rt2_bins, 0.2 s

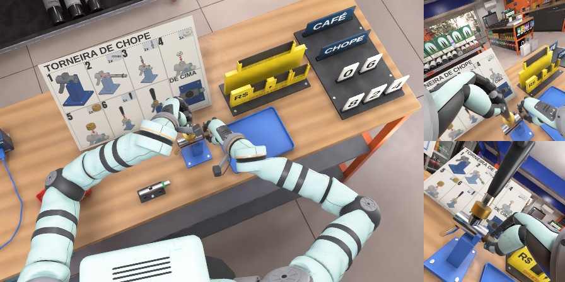R 504 -100 964, 23 34 -91, 88 32 34, 3, tips 13 28 105, 13 51 105, 6 36 60. L 490 -51 1119, 9 -40 -91, -98 -22 0, 22, tips 13 -22 104, 18 -56 105, 3 -58 105. Base. Camera 18 -85 2197, 35 -2 -94, -5 -100 0

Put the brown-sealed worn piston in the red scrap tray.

0 129 124 128 128 128 128 255 128 129 128 128 128 128 128 128 127 128 128 128 128 128 128 232 128 128 128 128 128 128 128 128 128 128 128 128
